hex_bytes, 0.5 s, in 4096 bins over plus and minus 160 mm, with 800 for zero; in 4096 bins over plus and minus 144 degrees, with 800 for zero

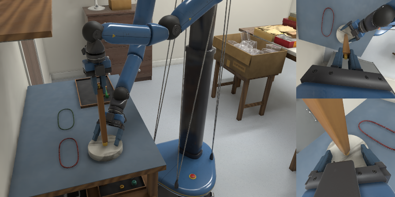R -187 730 902, -26 61 -75, -94 0 33, 94. L -189 475 894, 0 100 0, 90 0 43, 21. Base. Camera 777, 0 50 87, 100 0 0

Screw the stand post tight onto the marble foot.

8008008008008008000047FA8048027FF803B69FEB800800800
